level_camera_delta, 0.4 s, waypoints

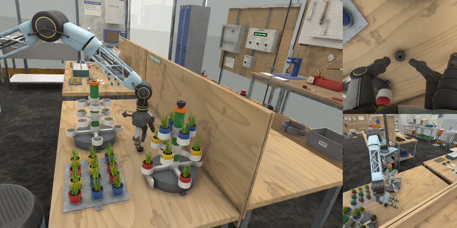R -102 588 1041, 0 100 0, 22 0 98, 49, tips 0 -37 176, 30 124 157, 0 35 178, -30 125 157. Camera 1408, 4 37 93, 99 -10 0

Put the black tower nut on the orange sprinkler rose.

R501516501500500500497t500503500i500499501m500497500r500500500
